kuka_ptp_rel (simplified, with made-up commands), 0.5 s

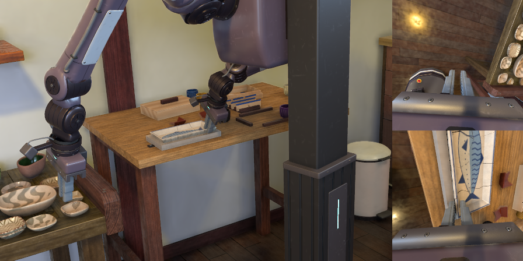R joints 27 42 -65 100 -28 -64 16, 480 -163 38, 49 -12 -86, 84 -19 50, 11. L joints 50 123 -106 113 -22 6 162, 187 562 131, 26 0 -97, 96 -11 26, 11. Torso joints 842. Base. Camera -893 1094 653, 71 -62 -32, -67 -74 -6

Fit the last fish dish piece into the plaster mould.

R: PTP_REL {A1 -2.18, A2 0.72, A3 3.77, A4 4.05, A5 -4.20, A6 -2.63, A7 1.91}
R: GRIP(11.5)
L: PTP_REL {A1 0.00, A2 0.04, A3 -0.04, A4 0.01, A5 0.05, A6 0.02, A7 -0.03}
